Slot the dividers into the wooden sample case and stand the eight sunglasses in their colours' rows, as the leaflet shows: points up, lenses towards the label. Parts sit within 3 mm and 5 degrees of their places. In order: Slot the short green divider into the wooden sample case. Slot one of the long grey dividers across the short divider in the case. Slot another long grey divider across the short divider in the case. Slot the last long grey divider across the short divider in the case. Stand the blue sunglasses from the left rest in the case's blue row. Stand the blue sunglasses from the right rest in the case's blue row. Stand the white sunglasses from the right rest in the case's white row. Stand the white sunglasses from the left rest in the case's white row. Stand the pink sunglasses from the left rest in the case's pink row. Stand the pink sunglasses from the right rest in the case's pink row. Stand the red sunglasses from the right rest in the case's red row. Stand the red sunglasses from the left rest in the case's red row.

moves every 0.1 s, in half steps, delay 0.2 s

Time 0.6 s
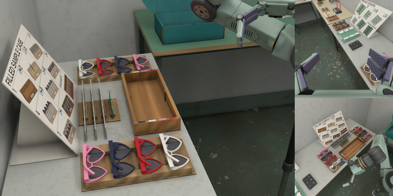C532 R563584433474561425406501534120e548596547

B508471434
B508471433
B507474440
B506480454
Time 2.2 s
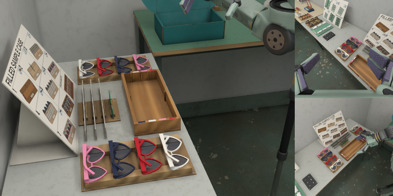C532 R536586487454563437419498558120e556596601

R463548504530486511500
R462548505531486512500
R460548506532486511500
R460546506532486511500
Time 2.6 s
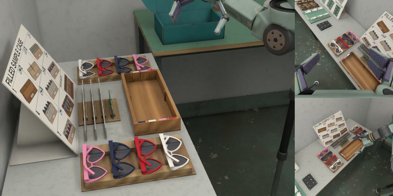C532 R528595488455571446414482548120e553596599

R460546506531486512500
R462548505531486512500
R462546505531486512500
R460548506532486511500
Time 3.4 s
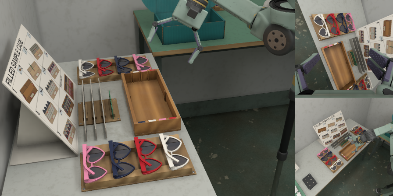C532 R512615490450582471413453515120e549593594

R462544505531486512500
R465542505530488511500
R472534502523490508500
R480524502516492506500
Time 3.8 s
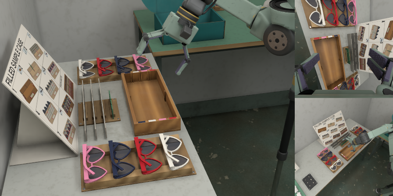C532 R504624491446583484417445495120e546591590

R487514502
R496504501504498502500
hold
hold
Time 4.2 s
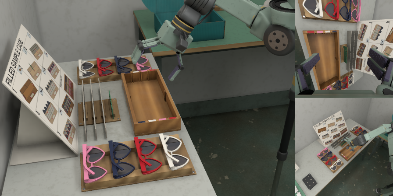C532 R500629492444582490419443486120e544590587

hold
hold
R483514510500500493460
R463528521502500482460
R443542533503500473460
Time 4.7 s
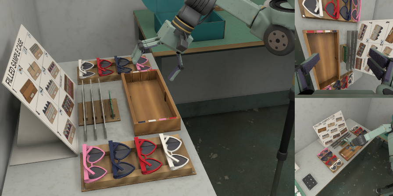C532 R500629492444582490419443485120e545589587

R436546538505500469460
R433550540506500467460
R431550541506500467460
R431550541506500467460
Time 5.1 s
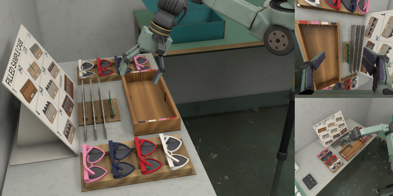C532 R488637498461592493410460484094e542595587

R431550541507502468460
R433548540505502469460
R438544537505500472460
R450534530504500478466
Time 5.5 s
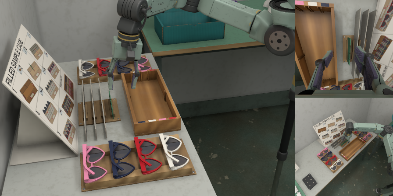C532 R474647507484599497403484483057e537601582

R463526521504500485500
R479514512503500490500
hold
hold
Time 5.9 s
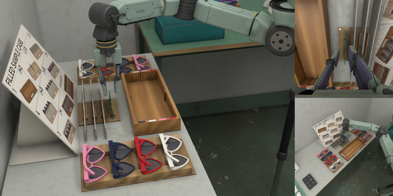C532 R465654512500600499402500483021e531606574

hold
R500500500
hold
R500510500
R500526500501500502500
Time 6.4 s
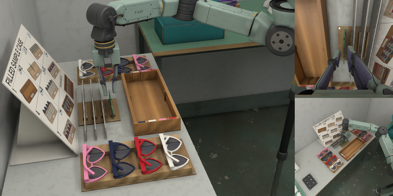C532 R464654513501600499402500483019e531606573

R500538500
R500540500501500502500
R498536501
R500534500
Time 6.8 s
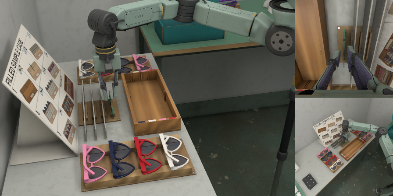C532 R464660513500600500402500483018e531608573

R500524500
R500512500
hold
hold
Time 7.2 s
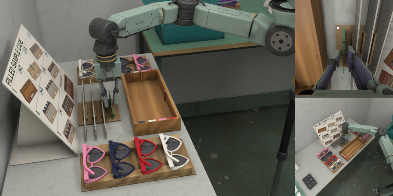C532 R464666513499600500402500483018e530611574

R500500500500500500482
hold
hold
hold
hold
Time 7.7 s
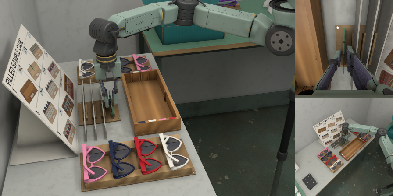C532 R464666513499600500402499483010e530611574

hold
hold
hold
hold
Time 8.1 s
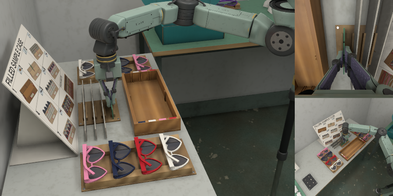C532 R464666513499600500402499483002e530611574

hold
R500478500
R500452500e498486494
R500428500500502500500e503470493
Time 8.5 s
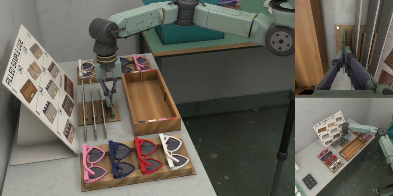C532 R464666513500600500402500483002e530611574

R503422500500504500500e501466492
R511442502502516499500e506468498
R520468503502528499500
R525490504502536499500
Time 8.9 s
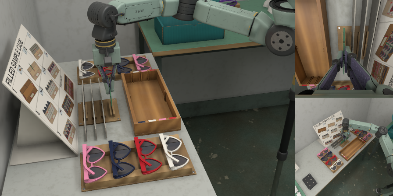C532 R465651513499600500401499485002e531606573

R525498504502538499500
R526500506502540499500
R526500506500538497500
R526500506500538497500
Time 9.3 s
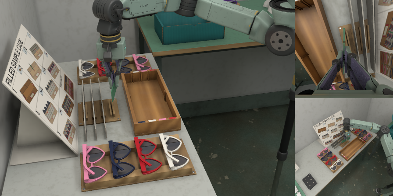C532 R470649514500600501401500510002e533603575

R525500504500538497500
R526500506502540499500
R526500506502538499500
R526500506502538499500
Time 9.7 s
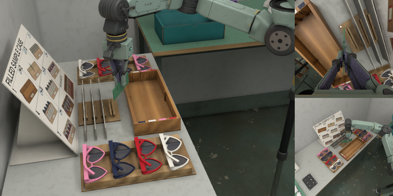C532 R475649515501600502407501537002e535601579

R525500504502538499500
R525500504500538497500
R525500504500538497500
R526500506502538499500
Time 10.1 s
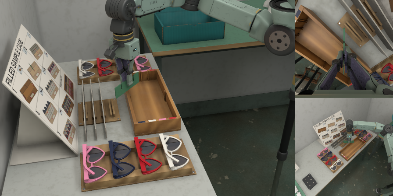C532 R480649516502600502421500561002e537600582

R526500506502538499500
R527500503502538499500
R525500504500538497500
R526502506502540499500
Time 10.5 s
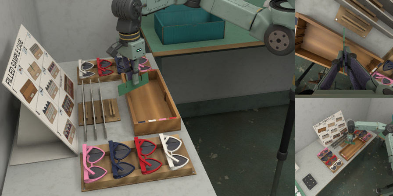C532 R486649517504600502440501580002e540598585

R529504506502538499500
R532506507502538499500
R532508507500536497500
R528510505500528497500
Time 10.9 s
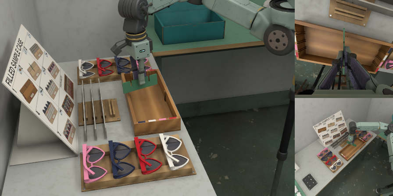C532 R491650518505600502464500593002e543596588

R520508503499520498500
R511504502500512500500
hold
hold
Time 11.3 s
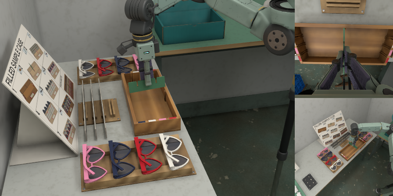C532 R496652519506600501482500598002e546595591

hold
R500506500
R498514501
R498518501
R498516501
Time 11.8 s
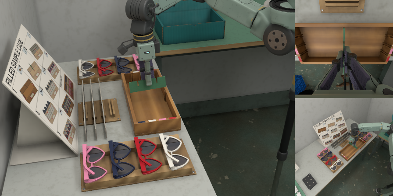C532 R497652519506600501483500598002e546595591

R497510500
R496506498
hold
R500504500500500503500
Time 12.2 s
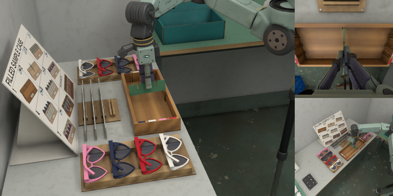C532 R496655519506600501483500598002e546596591

R500504500499498506500
R500504500499500506500
R500504500499500506500
R500506500499500506500
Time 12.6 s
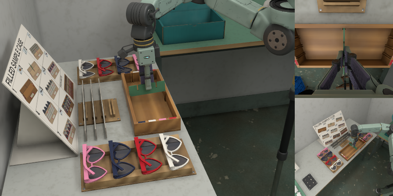C532 R496656519505600501482500598002e546596592

R500506500498500504500
R500510500498500504500e503512508
R501518502
R501526502
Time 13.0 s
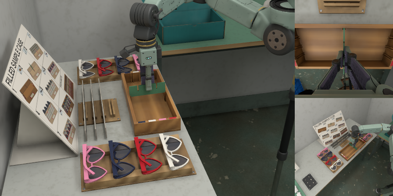C532 R496656519501600500482500598002e547596593

R500532500
R502534499
R502526499
R500514500500500500510
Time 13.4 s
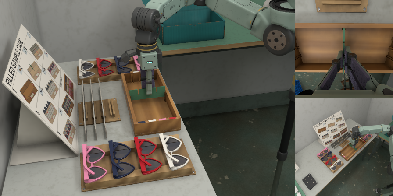C532 R496661519500600500482500598002e547599594

R498504501500500500509
hold
hold
hold
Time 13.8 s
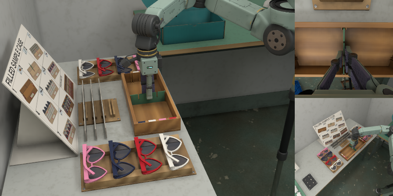C532 R497665519500600500482500598009e546601594

hold
R502470499
R499444498500498500503
R491434491500488500500
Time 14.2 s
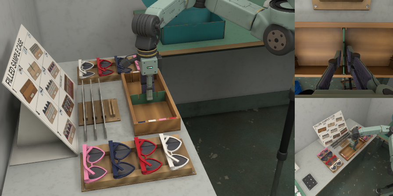C532 R497665519500600500482500598015e546601594

R483452483500476500500
R474474477500468500500
R469492473500464500500
R469502473502460499500
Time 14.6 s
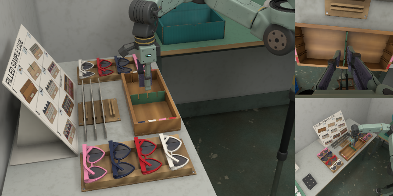C532 R494653517500600500471500596018e546596592

R470502472500460500500
R470502472501462502500
R470500472501462502500
R468502471500460500500
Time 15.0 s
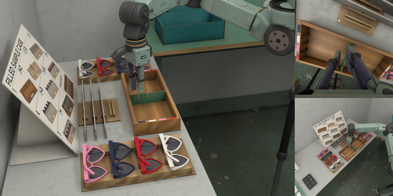C532 R488653511501600500447500585018e540598586

R469502473498460501500
R469502473498460501500
R470500472501460502500
R469502473501460502500
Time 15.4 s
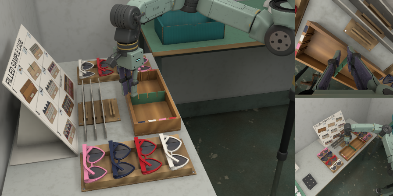C532 R482653506500600500425500566018e535600579

R469502473500462500500
R469502473500462500500
R470502472500462500500
R469502470498460501500
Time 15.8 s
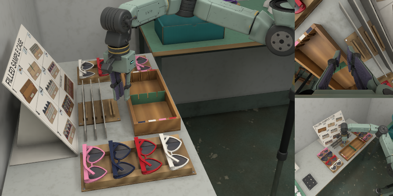C532 R475653500501600500410500543018e531602572

R469500473498460501500
R469500473500460503500
R469500473501462502500
R470502472501462502500
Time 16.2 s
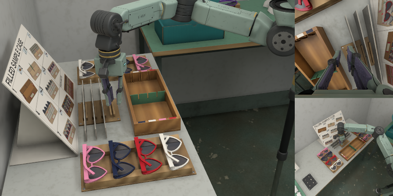C532 R469654495500600500401500516018e527604564

R472502474500464500500
R476502480498470501500
R482500486498478501500
R491500491501488502500
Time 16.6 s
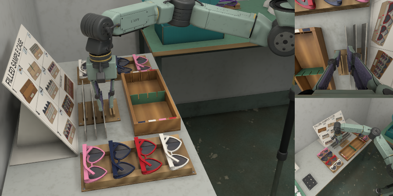C532 R463654489500600500400500490018e525605555

hold
hold
hold
R498518501497500500500
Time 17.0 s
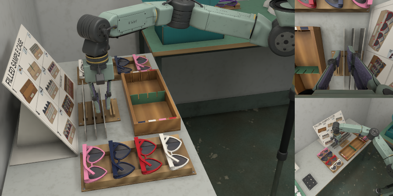C532 R461654487500600501402500483018e524605551

R498534501
R498544501
R499538498
R500536500
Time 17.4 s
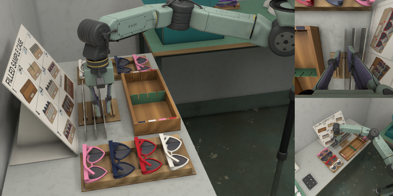C532 R461658488500600500402500483018e524607552

R500530500
R500520500
hold
hold
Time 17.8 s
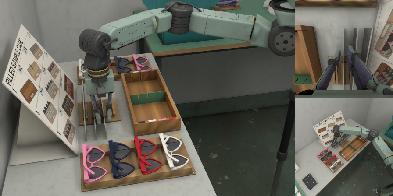C532 R461665487500600500402500483018e523610553

R500500500500500500482
hold
R500500500
hold
hold
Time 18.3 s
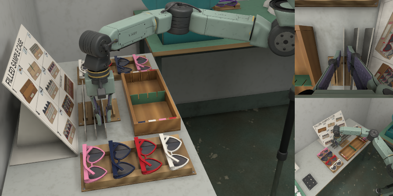C532 R461666487500600500402500483013e523611553

hold
hold
hold
hold
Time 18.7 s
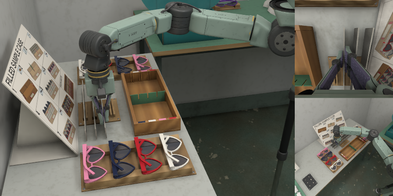C532 R461666487500600500402500483002e523611553

hold
R500480500
R500458500
R500436500
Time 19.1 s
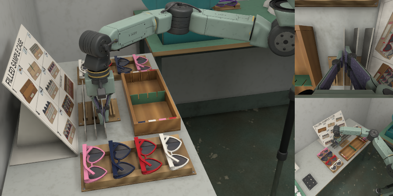C532 R461666488500600500402500483002e523611553

R506430501
R530442508
R559462514
R584480522503500500500
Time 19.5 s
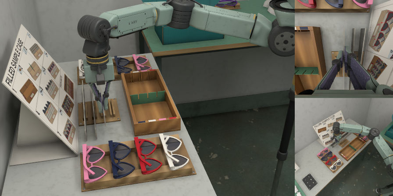C532 R462653488500600499402500483002e524605552

R592494523504500499500
R594504522e522502563
R585508520503500498500
R569512518
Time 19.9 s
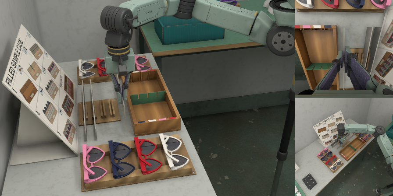C532 R479650492498600501402499482002e528601564

R550512511
R526510506
hold
hold
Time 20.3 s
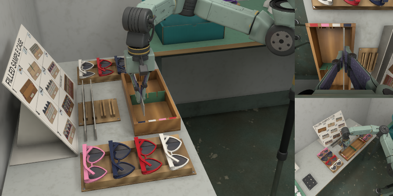C532 R491652495499600502402499482002e532602573

hold
R502506499502500499500
R502514499
R500518500
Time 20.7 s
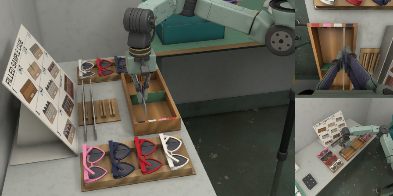C532 R492652495499600502402500482002e532602574

R500516500
R500510497
R501506494
R499504496
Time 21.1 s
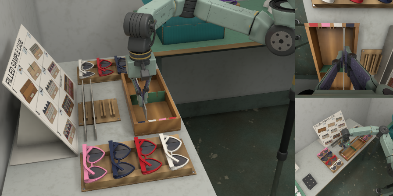C532 R492655495500600503402500482002e532603574

R500504500497500500500
R501506502494500499500
R501510502
R498518501
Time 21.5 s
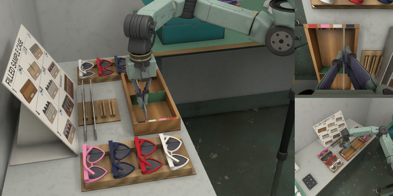C532 R492656494500600502402500482002e531604574

R500526503
R500534503
R501534502
R500524500
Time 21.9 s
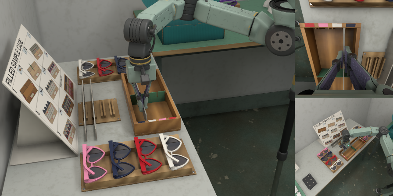C532 R492660495500600501402500482002e532606575

R500514500498500501510
R500504500500500500509
hold
hold
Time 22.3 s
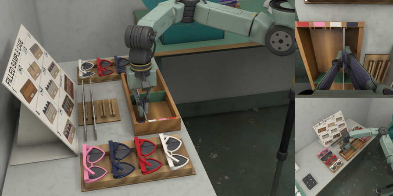C532 R492665495500600500402500482005e531609576

hold
hold
R500476500
R497452500498500501503
R480440497
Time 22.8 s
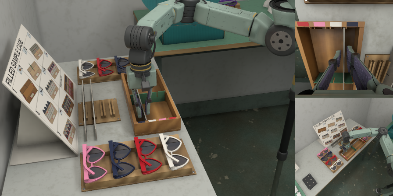C532 R492665495500600501402500482015e531609575

R459446490
R431468482
R413492481
R402504479500500500500
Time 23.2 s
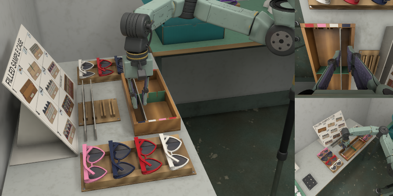C532 R488654494500600500402500482018e531604573

R402506479
R407504480
R416506481
R432506484
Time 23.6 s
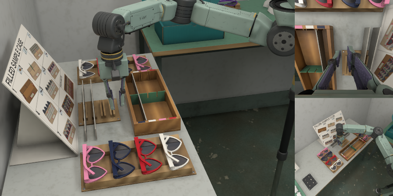C532 R470653490501600500402501482018e526605559

R450504489
R471502494
hold
hold
